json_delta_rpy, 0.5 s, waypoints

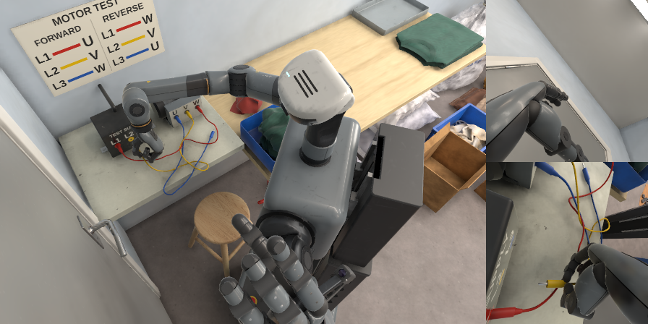R 597 -67 55, 46 45 -77, -77 -23 -60, 0, tips 16 36 107, 24 51 109, 6 44 67, -13 42 60. L 92 334 682, 72 -38 58, 36 -52 -78, 96, tips 17 13 122, 29 -106 123, 6 -107 125, -18 -107 121. Base. Camera 61 448 986, 18 -53 -83, -95 -31 -1

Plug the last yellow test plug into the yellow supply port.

{"right": {"position": {"x": 35.5, "y": -28.7, "z": -11.3}, "rotation": {"roll": 0.0, "pitch": 0.5, "yaw": -2.0}, "thumb": {"thumb_x": 2.2, "thumb_y": 3.9, "thumb_z": -1.8}, "index": {"index_x": 0.0, "index_y": -4.2, "index_z": -2.5}, "middle": {"middle_x": 0.0, "middle_y": 0.0, "middle_z": -0.1}, "ring": {"ring_x": 0.1, "ring_y": 0.0, "ring_z": -0.1}}, "left": {"position": {"x": 0.5, "y": 0.0, "z": 0.1}, "rotation": {"roll": 0.1, "pitch": 0.0, "yaw": 0.0}, "thumb": {"thumb_x": -0.1, "thumb_y": 0.0, "thumb_z": 0.0}}, "base": {"forward": 0.4, "left": 0.0, "turn_left": -0.1}}
